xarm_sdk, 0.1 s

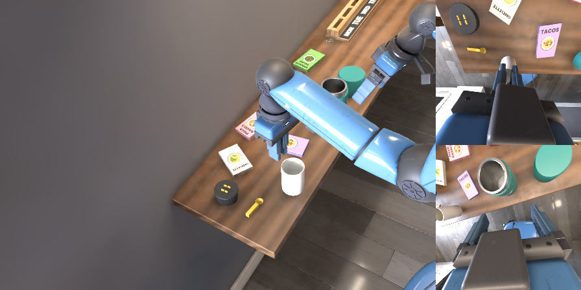R 498 -60 127, 36 21 -91, 4 -98 -21, 94. L 552 231 117, 0 0 -100, 0 -100 0, 13. Base. Camera 107 727 903, 54 -40 -74, -70 -70 -13
right.set_servo_cartesian([498.4, -59.5, 127.4, -167.0, -21.2, -2.4])
right.set_gripper_position(850)
left.set_servo_cartesian([552.0, 230.6, 116.6, -179.9, -0.3, 0.1])
left.set_gripper_position(120)
base.move(0.0, 0.0, 0.0)

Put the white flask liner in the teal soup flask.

right.set_servo_cartesian([497.6, -59.4, 127.8, -167.0, -21.2, -2.4])
left.set_servo_cartesian([522.0, 225.1, 118.1, -179.9, -0.3, 0.0])
base.move(-0.2, -0.1, 0.0)
